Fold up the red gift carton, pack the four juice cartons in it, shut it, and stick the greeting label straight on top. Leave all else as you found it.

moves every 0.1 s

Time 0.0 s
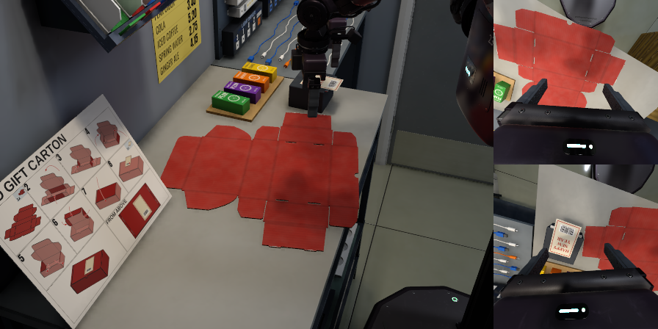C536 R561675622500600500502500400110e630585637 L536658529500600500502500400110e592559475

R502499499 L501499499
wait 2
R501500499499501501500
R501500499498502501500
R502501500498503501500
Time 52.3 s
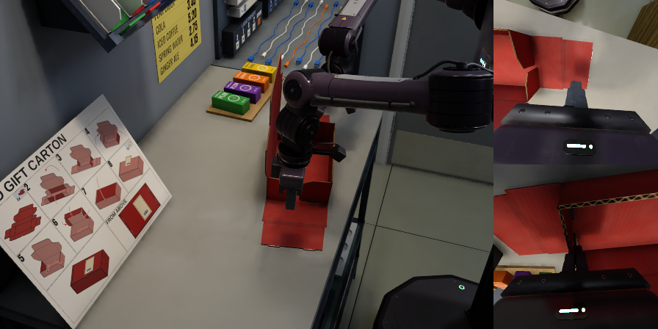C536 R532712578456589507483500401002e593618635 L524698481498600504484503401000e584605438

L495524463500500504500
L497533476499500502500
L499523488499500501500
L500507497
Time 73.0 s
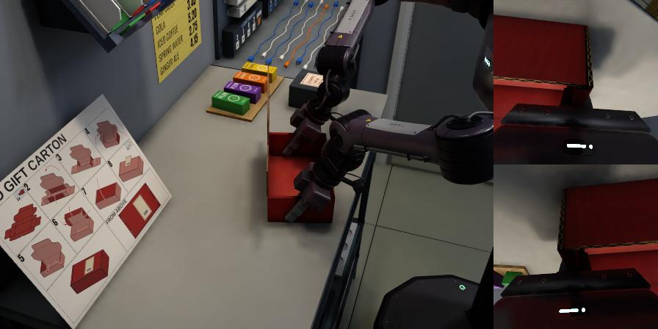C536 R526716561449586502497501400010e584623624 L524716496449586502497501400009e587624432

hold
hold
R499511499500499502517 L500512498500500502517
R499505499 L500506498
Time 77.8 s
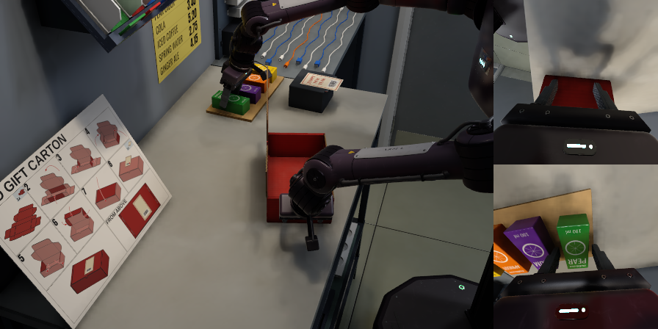C536 R485712621473595514453500412062e576623610 L532712492502582557400501502069e593618422

hold
R504498499
R504498499500500500496
hold
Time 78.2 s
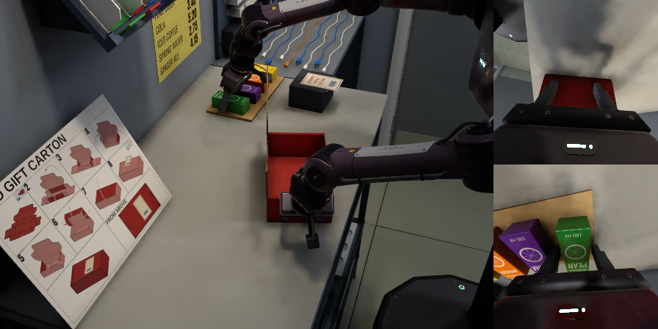C536 R486713621473595514453500412062e576624610 L532712492502582557400500502069e593618422

hold
hold
R503499499501500500496
hold
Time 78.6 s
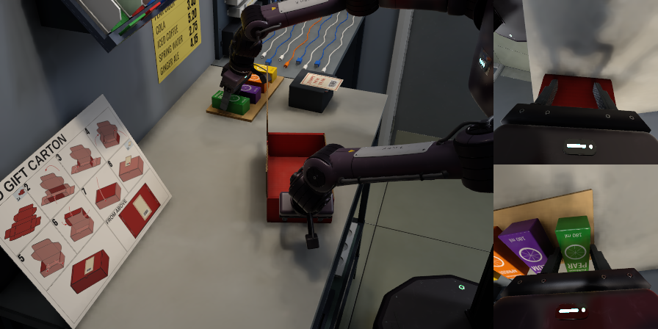C536 R485714621473595515453501412054e576624610 L532712492502582557400500503069e593618422

R503498499500500500496
hold
R503499500500500500496
R503499500
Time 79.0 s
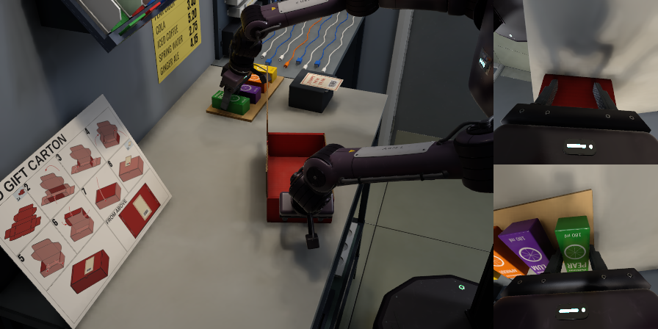C536 R485713621473595515453501412046e576624609 L532712492502582557400500503069e593618422

R503499500500500500496
hold
R503495499500500501496
R505477498
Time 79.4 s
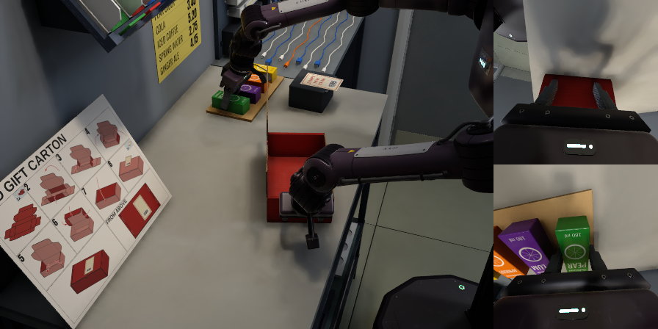C536 R485713621473595515453500411045e576624610 L532712492502582557400500502069e593618422

R509460496500500500500
R521461486
R533472476
R538481470500498500500
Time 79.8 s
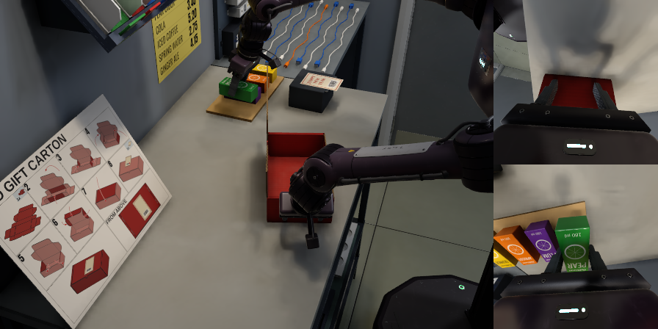C536 R493699616473595515453500411045e583615623 L532712492502582557400500503069e593618422

R539487467500496500500e516492520
R539491465500494500500e513492515
R539493464500493499500
R539494464500493499500
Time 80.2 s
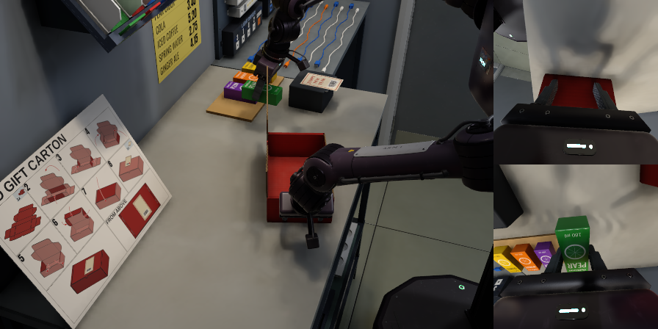C536 R510694601471595513461501408045e590612632 L532712492502582557400500503069e593618422

R540494463499493499500
R540494463499493500500
R538495463500494500500
R532496459500493499500e490497490
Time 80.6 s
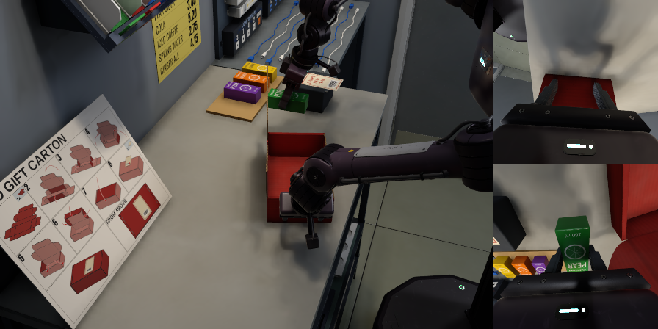C536 R527692585470595509471500404045e593612635 L532712492502582557400500503069e593618422

R524497454500493499500e483491482
R514499449500493500500e476485471
R506499447500493500500e473487464 Le497499503
R501499448500493500500e474496462
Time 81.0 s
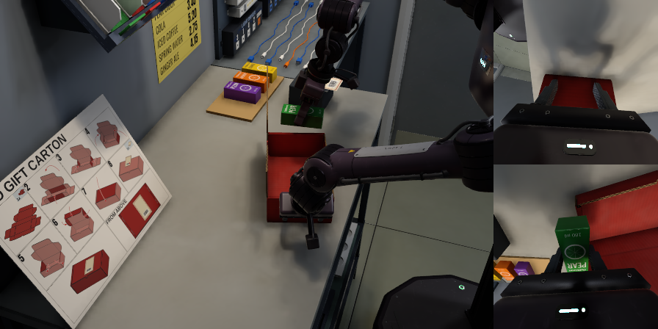C536 R534692563470595506481501402045e584607624 L532712492502582557400500503069e593618422

R498500448500493500500e475499458
R498501448500493500500e478500457
R497500448499493500500e482501458
R497500448499494500500e485502457
